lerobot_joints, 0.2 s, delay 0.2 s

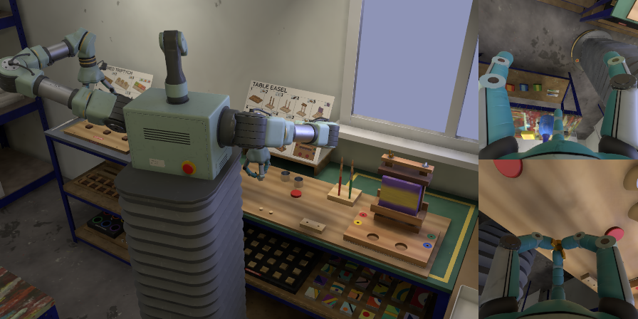R joints 65 34 -90 113 -147 102 -45, 412 -127 104, 1 0 -100, 4 -100 0, 10, tips 0 -14 132, 12 7 132, -10 5 131. L joints 37 113 -18 126 -102 118 -75, 243 461 440, 0 0 -100, 48 -88 0, 142, tips 0 82 147, 71 -41 147, -71 -41 147. Torso joints 465. Base. Camera -1136 -600 1131, 81 29 -50, 32 -95 -3
{"right_j1.pos": 65.4, "right_j2.pos": 34.1, "right_j3.pos": -90.1, "right_j4.pos": 112.8, "right_j5.pos": -146.6, "right_j6.pos": 102.3, "right_j7.pos": -44.6, "right_grip.pos": 7, "right_thumb_x.pos": 0.0, "right_thumb_y.pos": -14.0, "right_thumb_z.pos": 131.9, "right_index_x.pos": 12.2, "right_index_y.pos": 7.1, "right_index_z.pos": 132.1, "right_middle_x.pos": -10.1, "right_middle_y.pos": 5.3, "right_middle_z.pos": 131.3, "left_j1.pos": 37.4, "left_j2.pos": 113.4, "left_j3.pos": -18.1, "left_j4.pos": 125.6, "left_j5.pos": -101.9, "left_j6.pos": 117.7, "left_j7.pos": -75.3, "left_grip.pos": 100, "left_thumb_x.pos": 0.0, "left_thumb_y.pos": 82.0, "left_thumb_z.pos": 146.6, "left_index_x.pos": 71.1, "left_index_y.pos": -41.0, "left_index_z.pos": 146.5, "left_middle_x.pos": -71.1, "left_middle_y.pos": -41.0, "left_middle_z.pos": 146.6, "t1.pos": 465.2, "forward.pos": 0.0, "left.pos": 0.0, "turn_left.pos": 0.0}

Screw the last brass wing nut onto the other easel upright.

{"right_j1.pos": 73.8, "right_j2.pos": 50.4, "right_j3.pos": -85.1, "right_j4.pos": 124.9, "right_j5.pos": -138.2, "right_j6.pos": 108.3, "right_j7.pos": -47.0, "right_grip.pos": 0, "right_thumb_x.pos": 0.0, "right_thumb_y.pos": -10.0, "right_thumb_z.pos": 129.6, "right_index_x.pos": 5.1, "right_index_y.pos": 1.5, "right_index_z.pos": 127.1, "right_middle_x.pos": -5.6, "right_middle_y.pos": 3.5, "right_middle_z.pos": 128.8, "left_j1.pos": 37.5, "left_j2.pos": 113.4, "left_j3.pos": -18.3, "left_j4.pos": 125.5, "left_j5.pos": -101.9, "left_j6.pos": 117.6, "left_j7.pos": -75.3, "left_grip.pos": 100, "left_thumb_x.pos": 0.0, "left_thumb_y.pos": 82.0, "left_thumb_z.pos": 146.6, "left_index_x.pos": 71.1, "left_index_y.pos": -41.0, "left_index_z.pos": 146.5, "left_middle_x.pos": -71.1, "left_middle_y.pos": -41.0, "left_middle_z.pos": 146.5, "t1.pos": 465.4, "forward.pos": 0.0, "left.pos": 0.0, "turn_left.pos": 0.0}
